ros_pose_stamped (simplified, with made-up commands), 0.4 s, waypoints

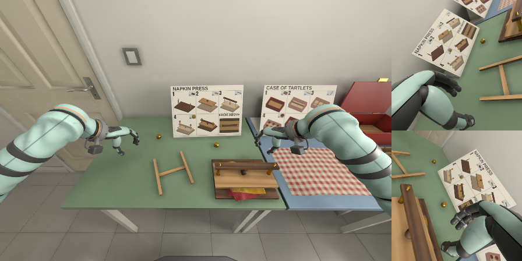R 469 -250 202, 0 0 -100, 86 50 0, 32, tips 13 17 104, 20 62 105, 6 62 105. L 470 252 200, 0 -1 -100, -86 50 0, 46, tips 12 -10 105, 20 -69 105, 6 -69 105. Base. Head 0 34. Camera 150 4 571, 74 0 -67, 0 -100 0
right_pose: {position: {x: 0.4694, y: -0.2498, z: 0.2019}, orientation: {x: 0.499, y: 0.867, z: 0.000, w: 0.000}}
right_gripper: {position: 0.0321}
right_thumb: {thumb_x: 0.0127, thumb_y: 0.0169, thumb_z: 0.1044}
right_index: {index_x: 0.0203, index_y: 0.0617, index_z: 0.1052}
right_middle: {middle_x: 0.0056, middle_y: 0.0616, middle_z: 0.1053}
left_pose: {position: {x: 0.4699, y: 0.2521, z: 0.2003}, orientation: {x: 0.498, y: -0.867, z: 0.003, w: 0.003}}
left_gripper: {position: 0.0459}
left_thumb: {thumb_x: 0.0124, thumb_y: -0.0102, thumb_z: 0.1047}
left_index: {index_x: 0.0200, index_y: -0.0685, index_z: 0.1051}
left_middle: {middle_x: 0.0056, middle_y: -0.0689, middle_z: 0.1054}
base: {forward: 0.0000, left: 0.0000, turn_left: 0.000}
head: {pan: 0.002, tilt: 0.599}

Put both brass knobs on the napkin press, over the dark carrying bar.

right_pose: {position: {x: 0.4693, y: -0.2504, z: 0.2019}, orientation: {x: 0.499, y: 0.867, z: 0.001, w: 0.000}}
right_gripper: {position: 0.0319}
right_thumb: {thumb_x: 0.0128, thumb_y: 0.0167, thumb_z: 0.1044}
right_index: {index_x: 0.0202, index_y: 0.0617, index_z: 0.1051}
right_middle: {middle_x: 0.0056, middle_y: 0.0615, middle_z: 0.1052}
left_pose: {position: {x: 0.4697, y: 0.2516, z: 0.2006}, orientation: {x: 0.498, y: -0.867, z: 0.003, w: 0.002}}
left_thumb: {thumb_x: 0.0125, thumb_y: -0.0105, thumb_z: 0.1047}
left_index: {index_x: 0.0200, index_y: -0.0682, index_z: 0.1051}
left_middle: {middle_x: 0.0055, middle_y: -0.0685, middle_z: 0.1054}
base: {forward: 0.0080, left: 0.0545, turn_left: -0.001}
head: {pan: 0.001, tilt: 0.596}
